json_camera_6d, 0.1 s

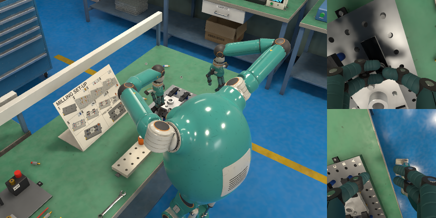R 291 -133 1884, -4 73 68, 65 54 -54, 42, tips 0 -30 146, 12 28 146, -12 29 147. L -37 -25 1896, -3 75 66, -49 -59 64, 0, tips 0 10 129, 12 -10 132, -12 -4 129. Base. Camera 1311, 1 -75 -66
{"right": {"position": [0.291, -0.133, 1.884], "rotation": [0.760, -0.416, 0.500, 0.649, 0.538, -0.538], "gripper": 0.042, "thumb": [0.000, -0.030, 0.146], "index": [0.012, 0.028, 0.146], "middle": [-0.012, 0.029, 0.147]}, "left": {"position": [-0.037, -0.025, 1.896], "rotation": [-0.870, 0.303, -0.389, -0.492, -0.585, 0.644], "gripper": 0.000, "thumb": [0.000, 0.010, 0.129], "index": [0.012, -0.010, 0.132], "middle": [-0.012, -0.004, 0.129]}, "base": [0.000, 0.000, 0.000]}

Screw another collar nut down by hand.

{"right": {"position": [0.291, -0.133, 1.885], "rotation": [0.760, -0.416, 0.500, 0.649, 0.538, -0.538], "gripper": 0.041, "thumb": [0.000, -0.030, 0.146], "index": [0.012, 0.029, 0.146], "middle": [-0.012, 0.029, 0.147]}, "left": {"position": [-0.036, -0.023, 1.898], "rotation": [-0.982, 0.099, -0.164, -0.188, -0.654, 0.732], "gripper": 0.000, "thumb": [0.000, 0.005, 0.126], "index": [0.012, -0.003, 0.128], "middle": [-0.012, -0.003, 0.129]}, "base": [0.000, 0.000, 0.000]}
